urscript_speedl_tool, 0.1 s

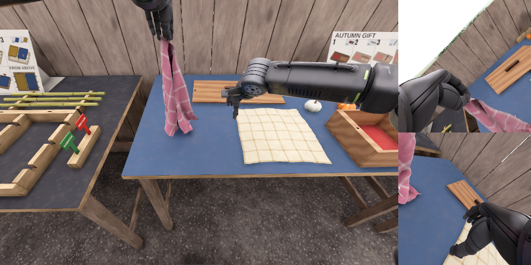R 121 371 475, 0 100 1, -12 -1 99, 60, tips 13 3 105, 18 76 105, 3 76 105, -11 76 102, -23 77 91. L -76 127 451, 0 97 26, -3 26 -97, 0, tips 13 -40 101, 17 -47 105, 3 -44 105, -10 -42 102, -23 -43 92. Base. Head 0 46. Camera 483, 0 72 69, 100 0 0

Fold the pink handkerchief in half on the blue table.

speedl(in_tool([0.000, 0.000, 0.000, 0.00, 0.00, 0.00]), a=5) # right
rq_move(64) # right
set_thumb([0.000, 0.000, 0.000]) # right
set_index([0.000, 0.000, 0.000]) # right
set_middle([0.000, 0.000, 0.000]) # right
set_ring([0.000, 0.000, 0.000]) # right
set_little([0.000, 0.000, 0.000]) # right
speedl(in_tool([0.000, 0.000, 0.000, 0.00, 0.00, 0.00]), a=5) # left
rq_move(255) # left
set_thumb([0.000, 0.000, 0.000]) # left
set_index([0.000, 0.000, 0.000]) # left
set_middle([0.000, 0.000, 0.000]) # left
set_ring([0.000, 0.000, 0.000]) # left
set_little([0.000, 0.000, 0.000]) # left
set_base([0.000, 0.000, 0.00])
set_head([0.00, 0.00])
